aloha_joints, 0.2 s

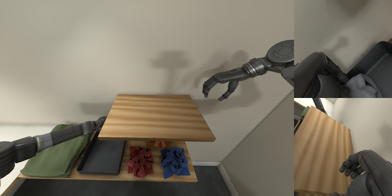R joints 89 65 -59 89 119 -86 -39, 444 -301 457, 5 12 -99, 34 93 13, 44, tips 15 17 125, 21 77 125, 4 76 126, -12 77 122, -28 79 109. L joints 64 53 -96 80 27 -15 59, 583 298 75, 26 -7 -96, -92 27 -27, 4, tips 12 -33 125, 20 -52 126, 2 -51 128, -12 -47 122, -28 -49 109. Torso joints 399. Base. Head 0 35. Camera 80 0 707, 81 0 -58, 0 -100 0
[1.115, 0.920, -1.670, 1.388, 0.465, -0.265, 1.029, 0.04, 0.012, -0.033, 0.125, 0.020, -0.052, 0.126, 0.002, -0.051, 0.128, -0.012, -0.047, 0.122, -0.028, -0.049, 0.109, 1.549, 1.140, -1.028, 1.559, 2.083, -1.501, -0.684, 0.46, 0.015, 0.017, 0.125, 0.021, 0.077, 0.125, 0.004, 0.076, 0.126, -0.012, 0.077, 0.122, -0.028, 0.079, 0.109, 0.399, 0.000, 0.000, 0.000, 0.001, 0.618]

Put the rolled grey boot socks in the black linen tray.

[1.096, 0.929, -1.645, 1.399, 0.444, -0.262, 1.039, 0.00, 0.017, -0.059, 0.116, 0.019, -0.037, 0.120, 0.004, -0.041, 0.122, -0.012, -0.047, 0.122, -0.028, -0.049, 0.109, 1.549, 1.140, -1.028, 1.559, 2.083, -1.501, -0.684, 0.46, 0.015, 0.018, 0.125, 0.020, 0.076, 0.125, 0.004, 0.076, 0.126, -0.012, 0.077, 0.122, -0.027, 0.080, 0.109, 0.399, 0.000, 0.000, 0.000, 0.001, 0.618]
